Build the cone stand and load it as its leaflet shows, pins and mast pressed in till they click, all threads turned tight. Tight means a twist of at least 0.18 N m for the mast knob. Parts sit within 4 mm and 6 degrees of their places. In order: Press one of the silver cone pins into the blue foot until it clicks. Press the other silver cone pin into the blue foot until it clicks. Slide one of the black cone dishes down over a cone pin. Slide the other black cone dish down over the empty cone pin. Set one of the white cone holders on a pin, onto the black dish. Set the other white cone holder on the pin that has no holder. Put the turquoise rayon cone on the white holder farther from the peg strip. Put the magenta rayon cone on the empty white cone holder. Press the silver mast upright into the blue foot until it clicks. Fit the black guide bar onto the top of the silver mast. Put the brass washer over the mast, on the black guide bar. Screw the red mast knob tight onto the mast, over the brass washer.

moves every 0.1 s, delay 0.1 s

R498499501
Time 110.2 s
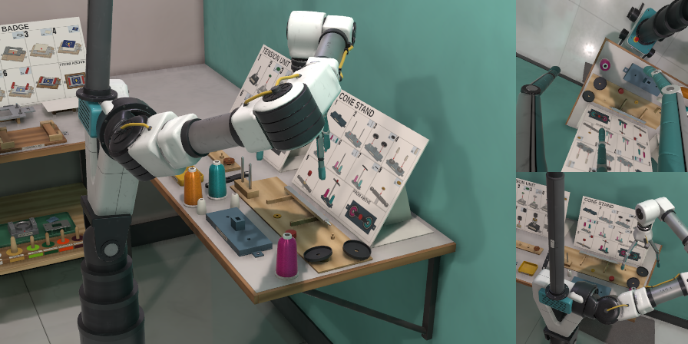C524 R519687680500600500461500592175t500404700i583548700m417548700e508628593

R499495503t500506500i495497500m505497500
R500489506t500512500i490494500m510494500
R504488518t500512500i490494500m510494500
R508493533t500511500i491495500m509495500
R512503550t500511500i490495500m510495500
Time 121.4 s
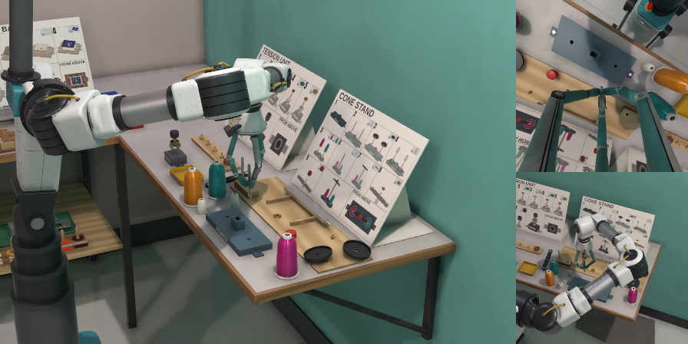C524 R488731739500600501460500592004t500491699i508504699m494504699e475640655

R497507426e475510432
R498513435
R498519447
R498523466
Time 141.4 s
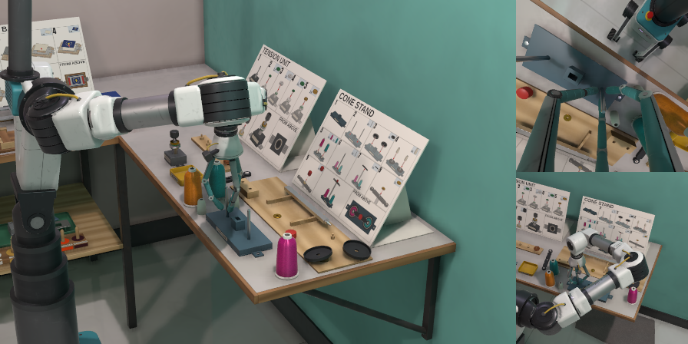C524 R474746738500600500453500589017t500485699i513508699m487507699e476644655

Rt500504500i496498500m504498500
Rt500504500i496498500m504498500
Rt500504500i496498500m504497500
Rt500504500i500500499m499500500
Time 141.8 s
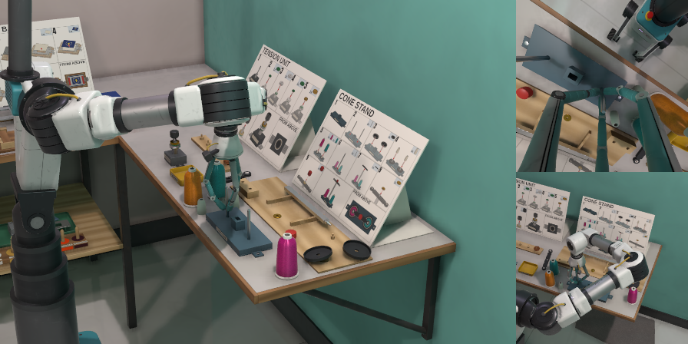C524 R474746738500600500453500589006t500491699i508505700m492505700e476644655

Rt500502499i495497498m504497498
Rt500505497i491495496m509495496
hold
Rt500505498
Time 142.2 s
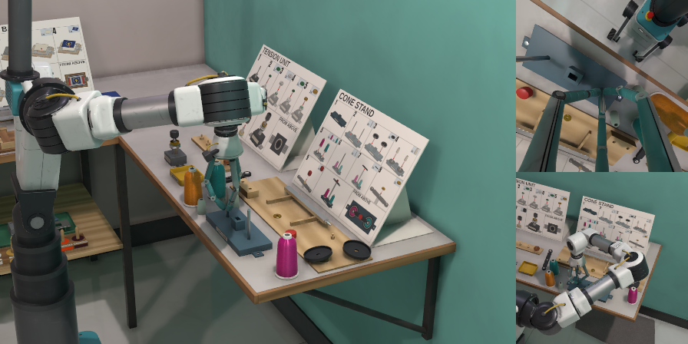C524 R474746738500600500453500589004t500492698i508504699m493504699e476644655

Rm508496497
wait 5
Rt500510497i485492494m515493494
Rt500517494i477487489m524488489
Rt500520492i473485486m528486486
R499500501t500519492
R499501501t500518492i472485486
R499502501
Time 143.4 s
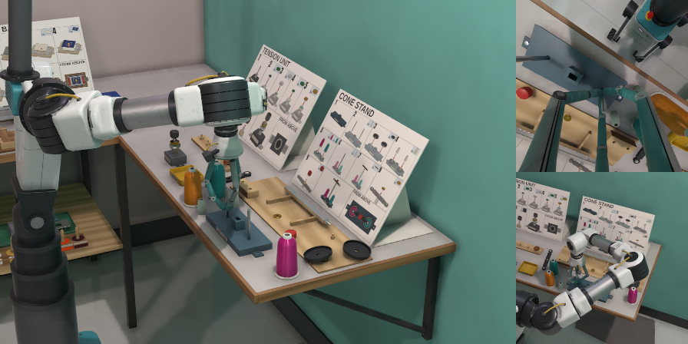C524 R474746738500600500454500589001t500494698i507504699m494504699e476644655

R499504500
R499506500
R499507500
R499509500t500517493i472486486
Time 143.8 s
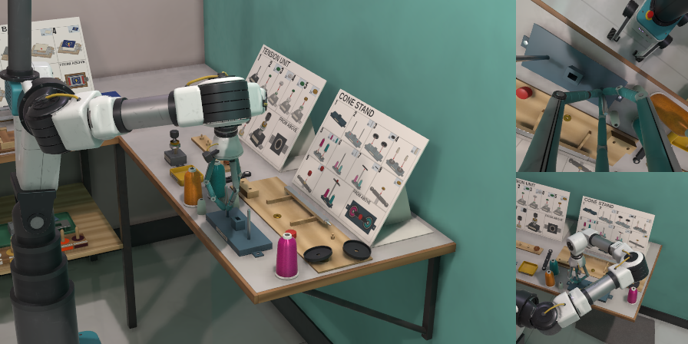C524 R474747739500600500453500589001t500494698i507504699m494504699e476644655

R499510500
R499499500
Ri471488487
hold
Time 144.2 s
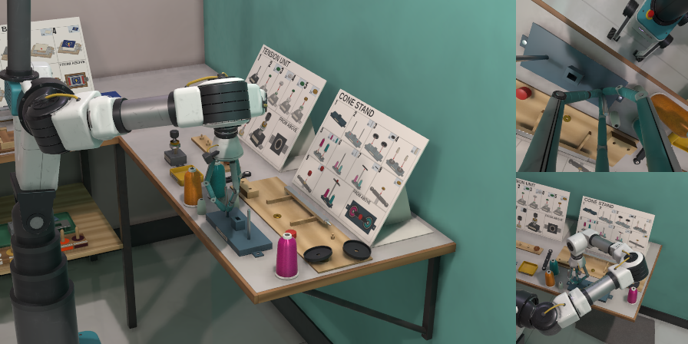C524 R474747739500600501454500589001t500494697i508503699m494504698e477644655

hold
Ri470488485
hold
Rt500511496i478491491m519490491
R498499500t500503499i494497498m506497498
Rt500499500i501500500m499500500
Rt500499500i501501500m499501500
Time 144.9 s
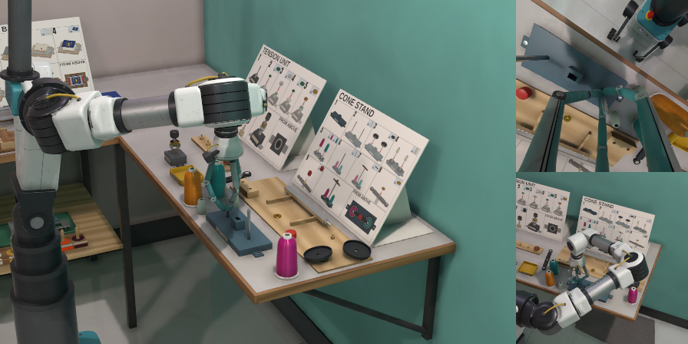C524 R474747738500600500453500589003t500493698i508504700m493505699e476644655

Rt500499500i502501500m499501500
Rt500498500i502501500m499501500
Rt500496500i503502500m497502500
Rt500497500
Rt500498500
Rt500498501i501501500m498500500
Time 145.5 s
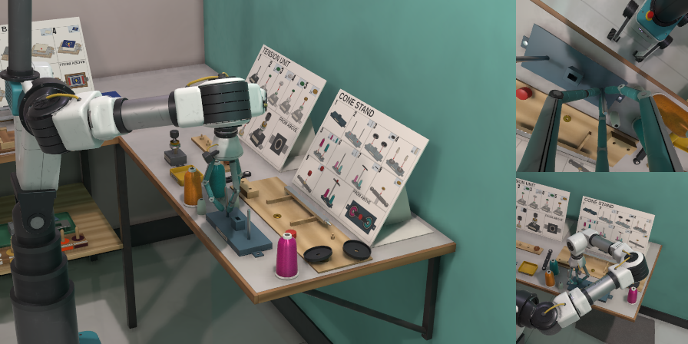C524 R474747738500600500453500589013t500489698i513506700m489507699e476644655

Rt500497501
Rt500497501
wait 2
R499496501
R499493501
hold
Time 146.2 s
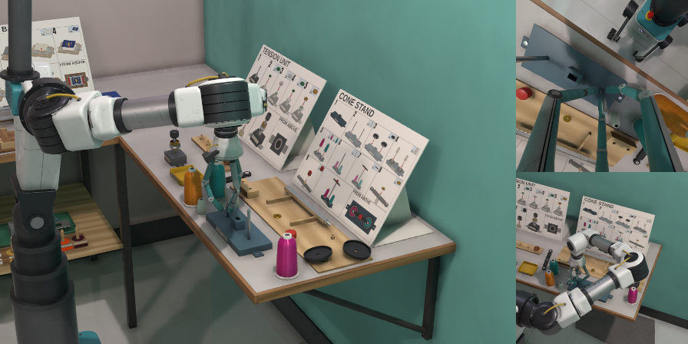C524 R474747738500600500453500589017t500485699i513507700m487507699e476644655

hold
R498498501
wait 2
Rt500504500i495498500m504498500
hold
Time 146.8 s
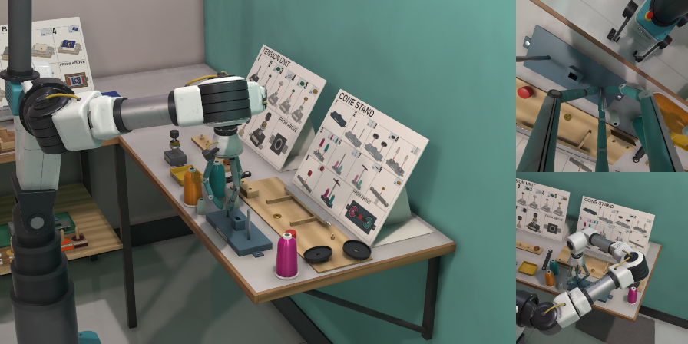C524 R474745739500600500454500589017t500485699i513507700m487507699e476644655

Rt500504500i495498500m504498500
Rt500504500i495497499m504498500
Rt500504500i495497499m504498500
Rt500504500i499500500m499500500
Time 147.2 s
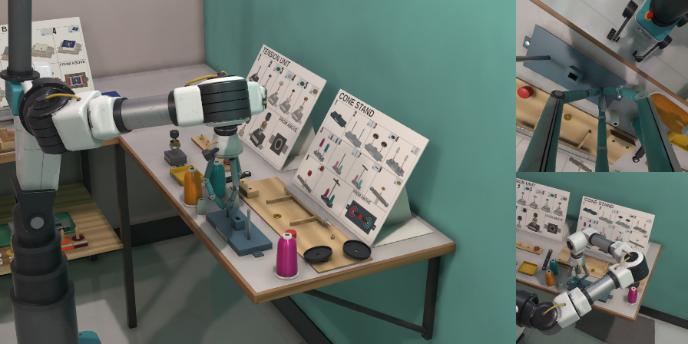C524 R474745739500600500453500589006t500490699i508505700m491505699e476644655

Rt500502499i495497498m504497498
Rt500505497i491495496m509495496
hold
Rt500505498
Rm508496497
hold
Rm508497497
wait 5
Rt500510496i484492493m516492493
Rt500518493i475486488m525487488
Rt500522491i470483484m530484484
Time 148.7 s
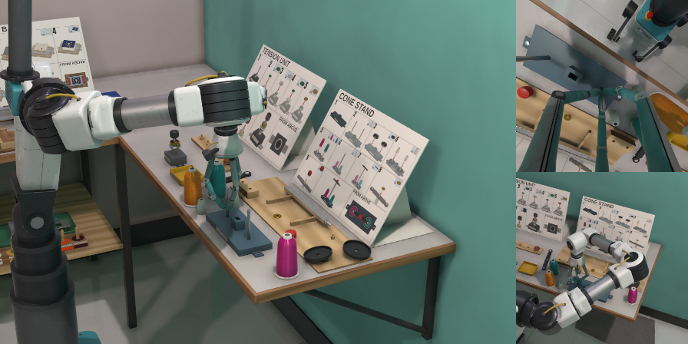C524 R474746739500600500453500589003t500493698i507504699m493504699e476644655

R499499501m530484484
R499500501i470484484m531484484
R499502501
R499504501
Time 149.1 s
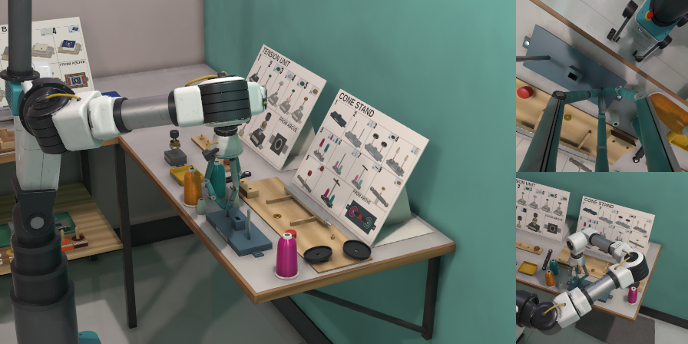C524 R474746739500600500454500589001t500494698i506503699m493504699e476644655

R499505500
R499507500
R499509500
R499510500i470485484
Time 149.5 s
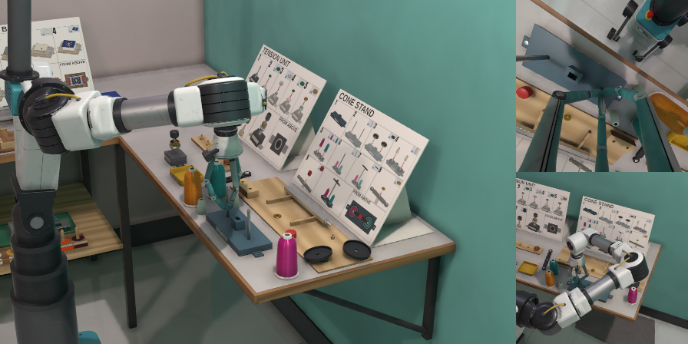C524 R474746739500600501454500589001t500494698i506503699m493504699e476644655

R499512500
R499499500
Ri470488485m531485484
Rt500518493i469495487
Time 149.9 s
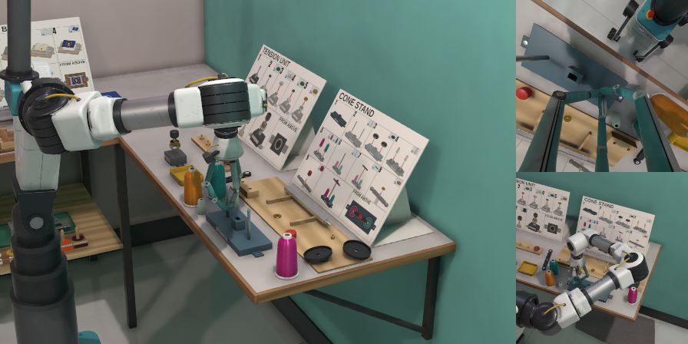C524 R474747738500600500454500589000t500496697i506496697m496504698e477645655

Rt500518492i470491486m526486486
hold
hold
R498499501500500500500m525483485
hold
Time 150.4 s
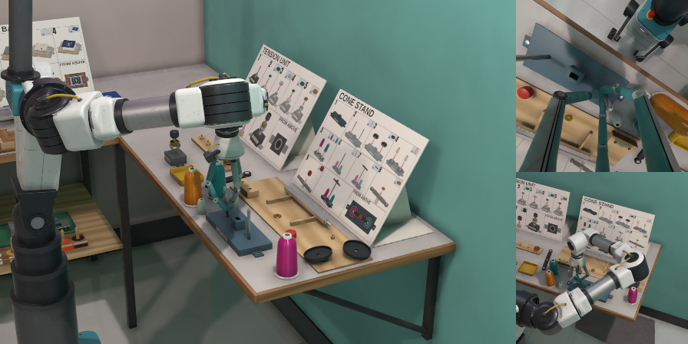C524 R475747738501600500454500589000t500497697i507496698m497504698e476644655

hold
hold
Rt500510496i483496493m515489492
Rt500498501i498504500m500498500
Rt500491502i505509502m492502501
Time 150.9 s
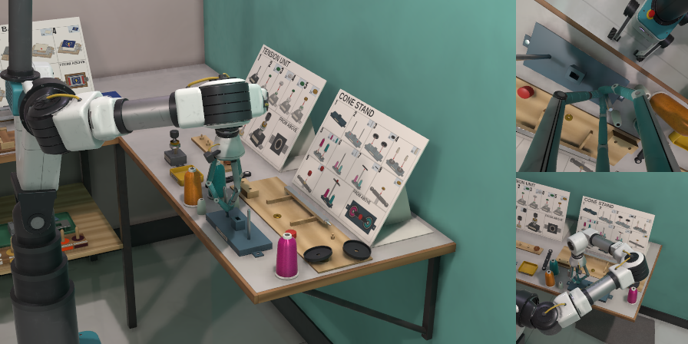C524 R475747738501600500454500589000t500497697i506494697m498504698e476644655

Rt500488502i508511502m490504501
R498499500i508511502m491504501
Ri504510501
Ri500505500
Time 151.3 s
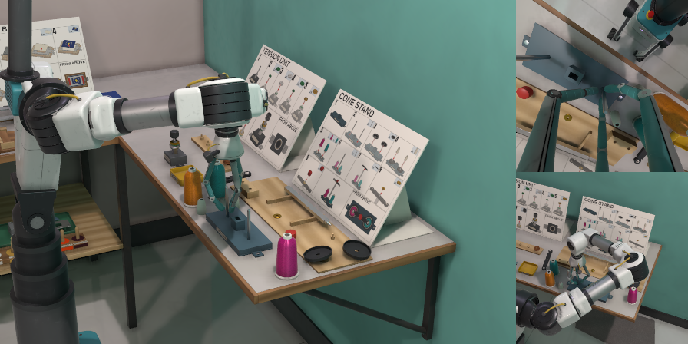C524 R475747739500600500454500589016t500485699i514504699m488508699e476645655

Ri499501500
Rt500500501i498499500
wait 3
R496496501
R494493502
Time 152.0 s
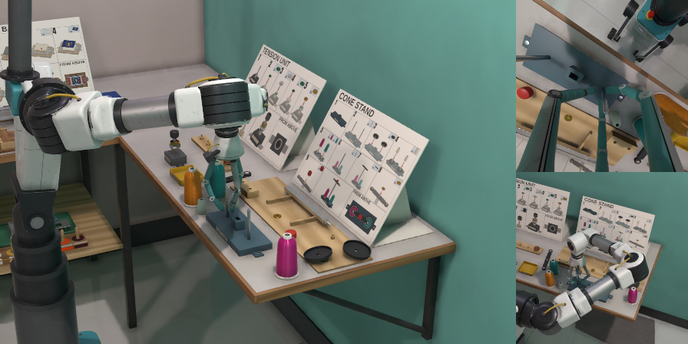C524 R475747738500600500454500589018t500484700i513508700m486508699e476645654

R494493502
hold
hold
hold
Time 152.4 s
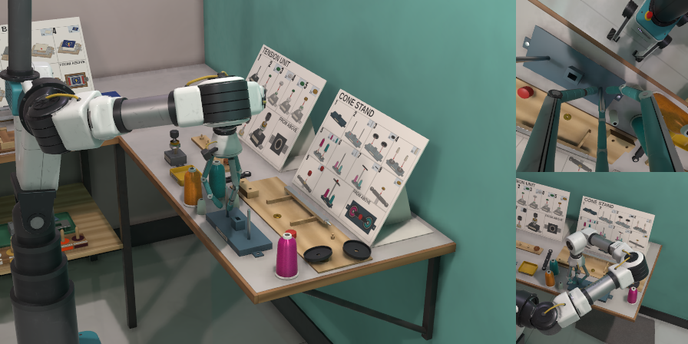C524 R473745739500600500454500589018t500484700i513508700m486508699e476644654

Rt500504500i498498500m502499500
Rt500506500i496497500m504497500
Rt500506500i496497500
Rt500506500i495498500m504497500
Rt500506500i495498500m504498500
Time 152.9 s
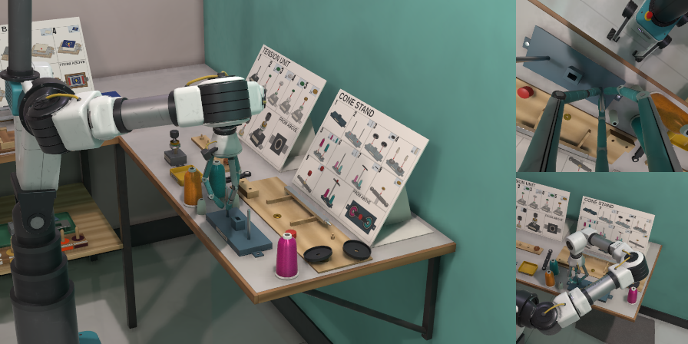C524 R473745739500600500454500589008t500490700i509505700m490506699e476644655

Rt500501499i495498500m501500500
Ri499499500
Rt500507497i495497497m506496497
Rt500509498i494496497m508495497
Ri495497498m506496498
Rt500507498
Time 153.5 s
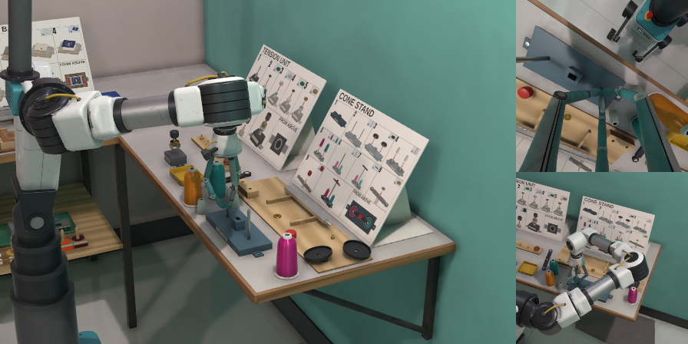C524 R473745739500600500454500589004t500493700i506504699m491506700e476644655

Ri495497498m506495498
Rt500506498
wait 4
Rt500507498i494497497m507495497
hold
hold
R499499500t500511496i489494496m511492495
R500499499t500512495i488493495m513491494
Ri487493495
Rm513490494
Rt500511496i487493494m514489493
hold
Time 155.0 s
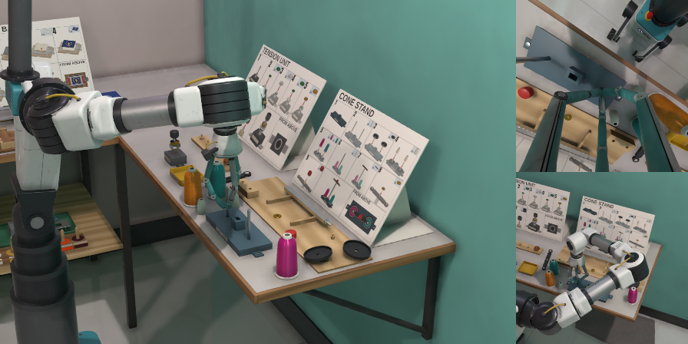C524 R473745738500600500454500589002t500494699i505504699m491506699e476644654

Ri486493494
Rt500512496
Rm515489493
Ri485492494
Ri485492493
hold
Rt500513495m516488493
hold
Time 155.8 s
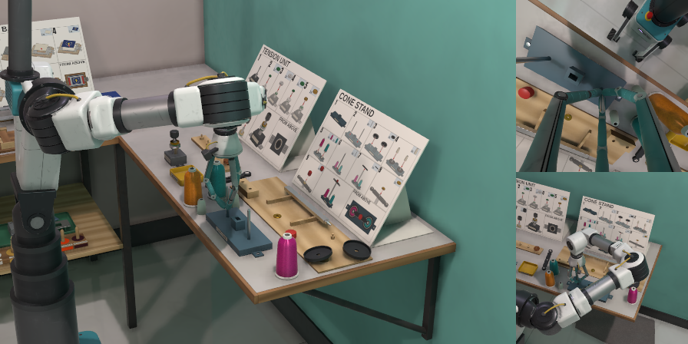C524 R474745738500600500454500589002t500494699i505503699m491506699e476644654

R498499500t500521491i475487487m526482486
R498499499t500531485i462479477m539475476
R498499498t500533483i461478475m541474473
Rt500532484i462479476m541472473
Rt500529486i470482481m530478481
R500500501t500532484i466480478m533476478
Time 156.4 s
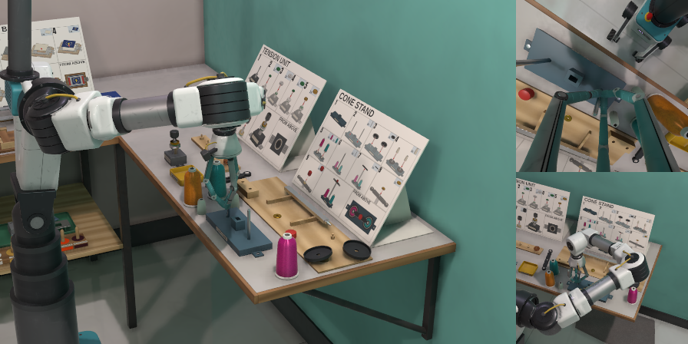C524 R473745737500600500454500589000t500496698i500501697m499506697e476644653

R500501501
R500502501
R500504501
R500505501
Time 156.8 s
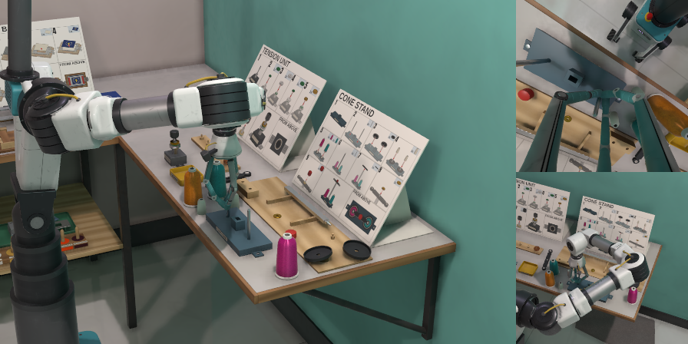C524 R473746737500600500454500589000t500496698i499501696m501509697e476644653

R500506501
R501506501
R501506501
R501506501
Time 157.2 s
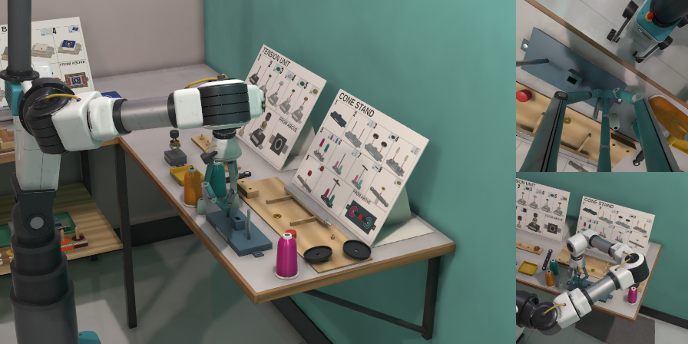C524 R473747737500600500454500589000t500496698i500501696m501509697e476645654

R500505502
R501504502
R501502502
hold
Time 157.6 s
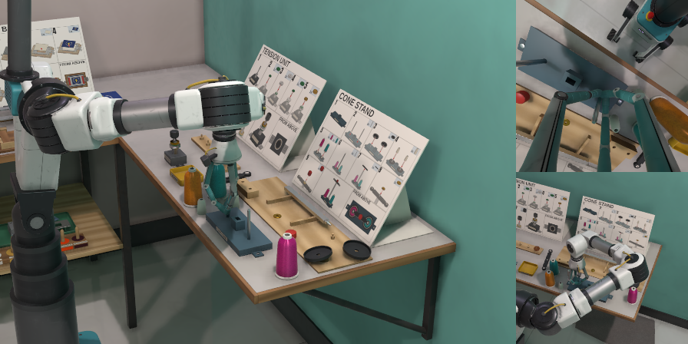C524 R473749737500600500454500589000t500495699i500501696m501509697e477646654

hold
R497498501
R494494501
R494488501
R495482501
R496478501m531473478
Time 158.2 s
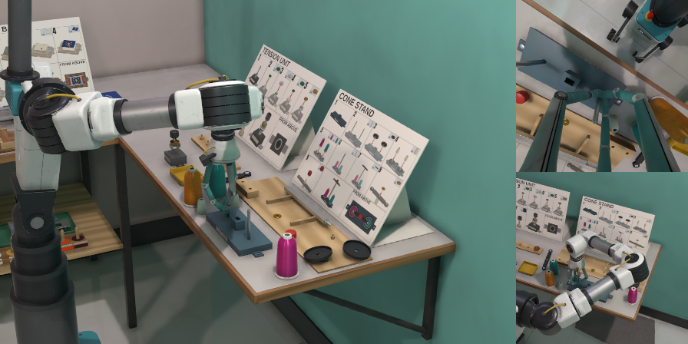C524 R472748738500600500454500589000t500495698i499501696m501509697e476645654

R497478501
R498484501
R499490500
hold
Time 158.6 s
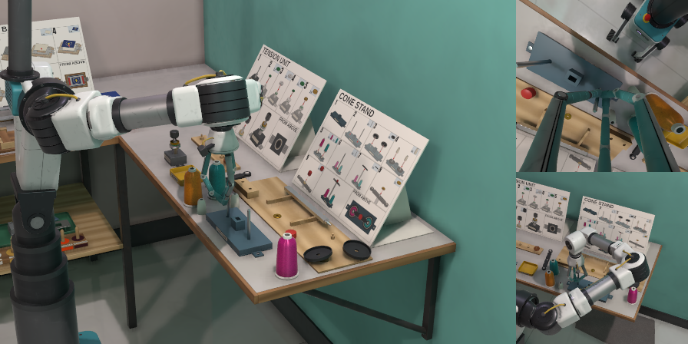C524 R471742738501600500454500589000t500496698i499501696m501509697e476643653

Rt500531484i468481479m530473479
Rt500523489i477487487m520479487
R498497500t500519491i482489490m517483489
R497491500t500511495i491495495m509488494
R496483500t500498499i505504501m495496500
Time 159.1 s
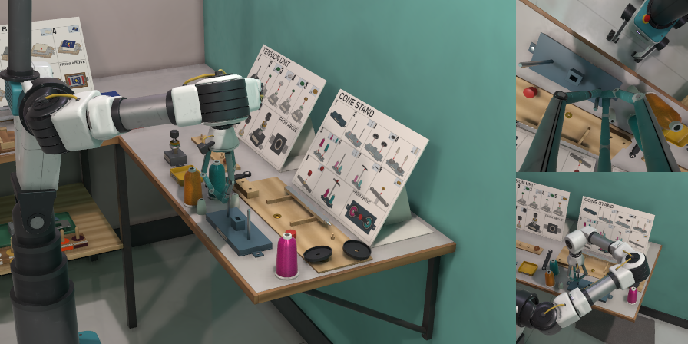C524 R471741737500600500454500589000t500495699i499501696m501509697e475642652

R497472500t500490500i512509503m488501502
R498466500t500491501i513510504m488500503
R498466500t500495501m492498502
R498473500i502501501
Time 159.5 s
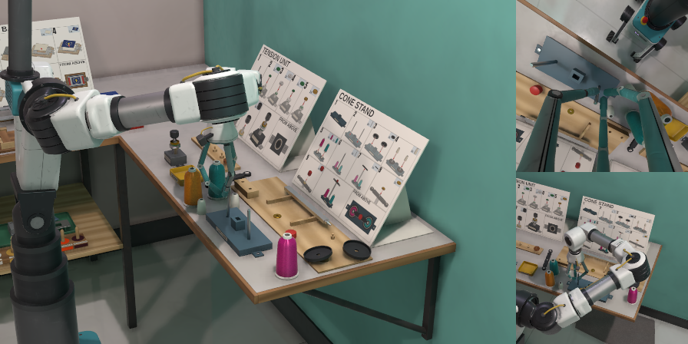C524 R471734737500600500454500589014t500485699i510508699m490509699e474639651

R499483500t500501500m499498500
Rt500501500i499498500m501500500
R499496501m501500500
Rt500501501
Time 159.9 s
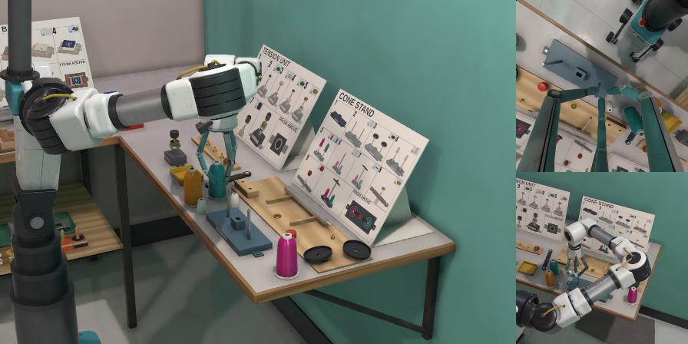C524 R471727737500600500454500589016t500485699i512509700m487507700e473637650

Ri499499500
Rt500501500m501500500
hold
Ri500499500
Rt500501500m501499500
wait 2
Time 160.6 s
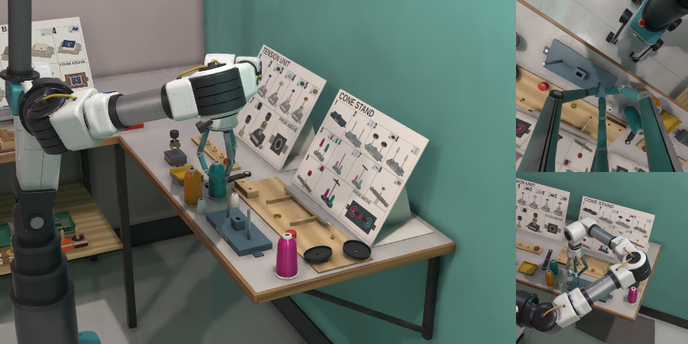C524 R471727737500600500454500589012t500488700i511507700m489506700e473637650

R504500502t500501500i499499500m501499500
R510502504t500505500i495497500m505497500
R512506504t500505500
R511508504t500505500i495497500m505497500
R507507502t500505500i495497500m505498500
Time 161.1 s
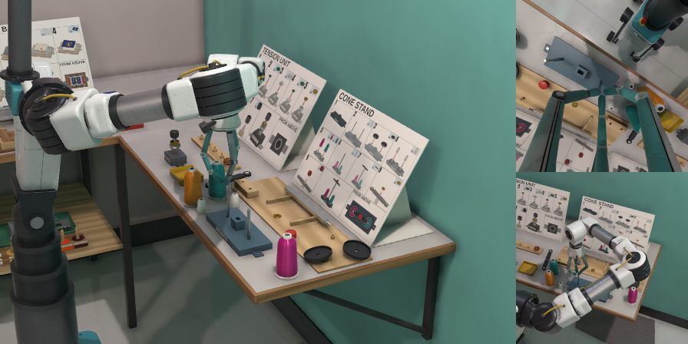C524 R473728738500600500454500589003t500492700i507504700m493504700e474637651

Rt500503499i496498498m504498498
Rt500509497i489493495m511494495
R499499501t500506498i493495497m508496497
Rm507496498
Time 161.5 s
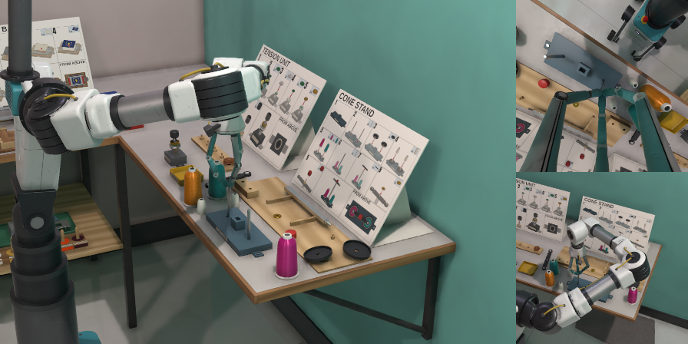C524 R475730739500600500454500589000t500495700i505503700m495503700e474639651

hold
Ri493496497
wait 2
R499500500
R499501500
R498502500
R497503500
R496502500
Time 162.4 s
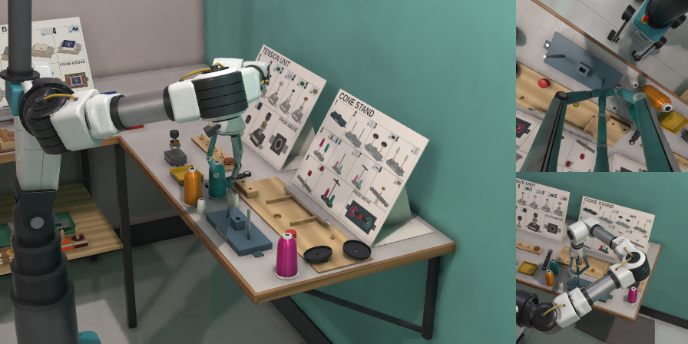C524 R475730738500600500454500589000t500495700i505503700m495503700e474639652

R496502500t500508497i490494496m511494496
R496502500
R496503500
R496505500
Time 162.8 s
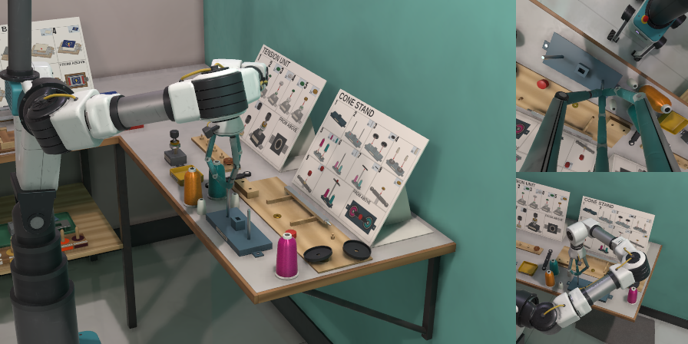C524 R475730738501600500454500589000t500495699i505503700m496503700e474639651

R497506500
R498507500m509494496
R499508500
R499509500
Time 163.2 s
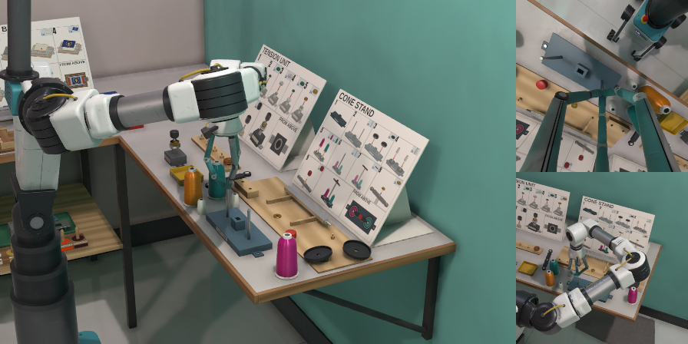C524 R474731738501600501454500589000t500495699i505503700m496503700e474639652

R499510500e501503499
R499509500e501502499
R498509499
R499510499
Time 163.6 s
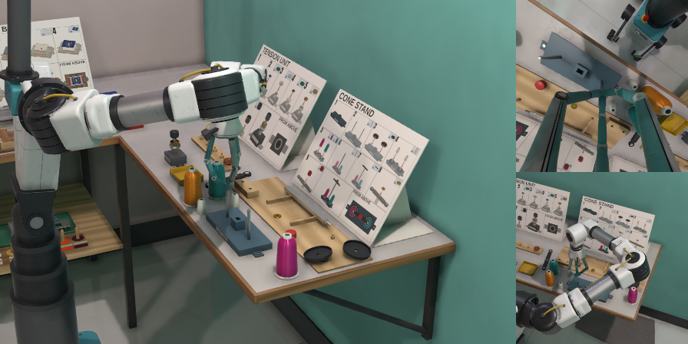C524 R474732739501600501454500589000t500496699i505503700m496503699e474639652

hold
R500499500500500500500
R499499500
hold
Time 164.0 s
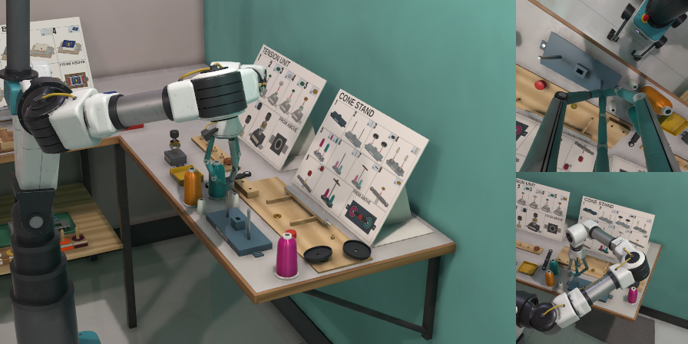C524 R474732739501600501454500589000t500496699i505504700m497503699e474639652

hold
hold
hold
R498500500499500500500
R498499500t500503498i494496497m505496497
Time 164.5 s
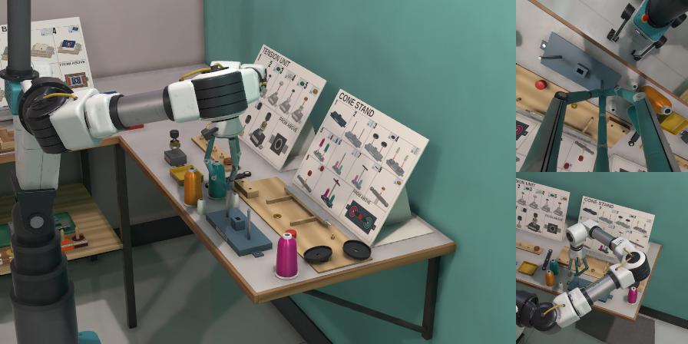C524 R474732739501600501454499589000t500495699i505503700m496503700e474639651

Rt500495500i502501499m497501499
Rt500490501i507504500m491504500
R499499500t500491501i508505500
R499500500
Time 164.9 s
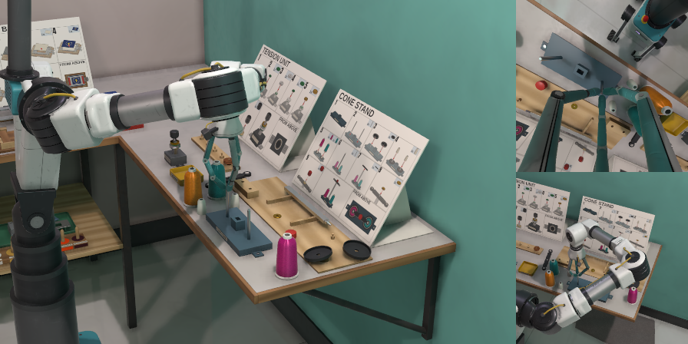C524 R474732738501600500454500589010t500487700i509505699m490506699e474639652

R499505500m498501500
R498512500
R498517500
R498519499
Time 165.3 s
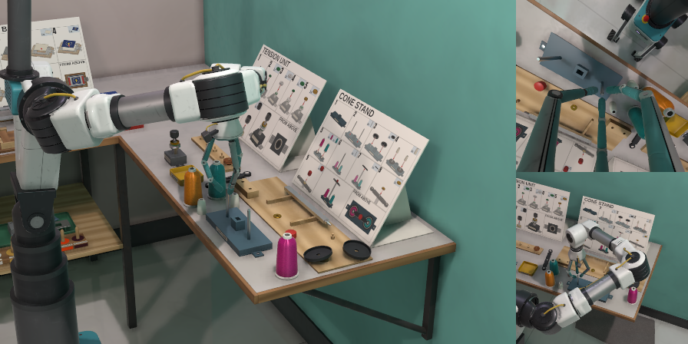C524 R474734738501600500454500589018t500485700i514508700m487507699e475639652

R498513500
R498507500
hold
hold
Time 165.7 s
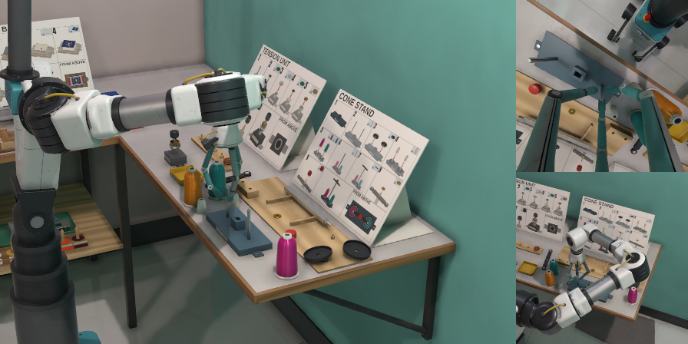C524 R474738738501600500454500589018t500485700i514508700m487507699e475642652

hold
Rt500504500i498499500m502499500
Rt500506500i496497500m504498500
Rt500506500i496497500m504498500
Rt500506500i496497500m504498500
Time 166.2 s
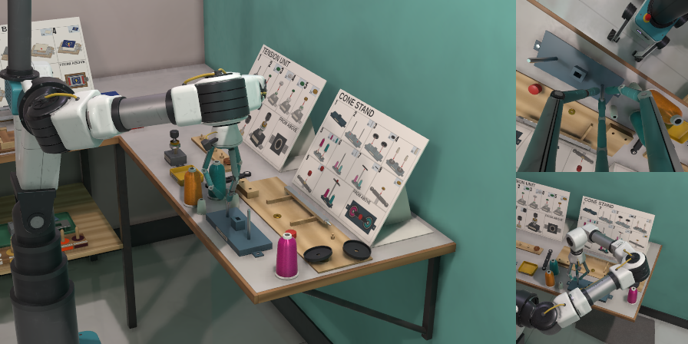C524 R474738738501600500454500589010t500489700i511506700m489506700e475642652

Rt500506500i495498500m501500500
Rt500501500i495498500
Rt500502499i499500499m501499499
Rt500506497i495497497m508495497
hold
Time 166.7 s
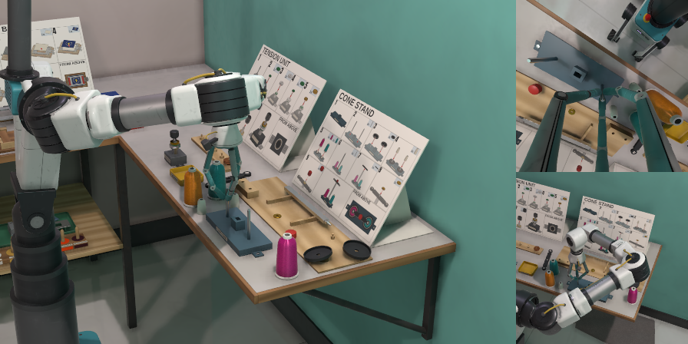C524 R474738738501600500454500589004t500494700i507504699m491506700e475642652

Rm507495498
hold
Ri495497498
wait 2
R499498501
R499497501
R499496501
hold
R499496501i494497498m507495497
Rt500506498i493497497m508494496
Ri492497497m509494496
